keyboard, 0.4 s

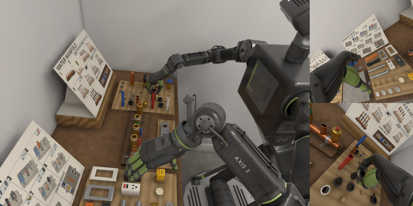R 54 766 1021, -1 100 0, -100 -1 0, 20, tips 15 28 124, 24 62 125, 6 64 126, -10 41 58, -21 40 52. L 36 522 356, 0 100 0, 100 0 8, 96, tips 15 12 123, 21 -106 124, 4 -106 125, -13 -107 122, -28 -104 102. Base. Camera 1635, 5 64 77, 100 -8 0

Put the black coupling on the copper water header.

R> r38 w1 x15 ring 0 1 -1
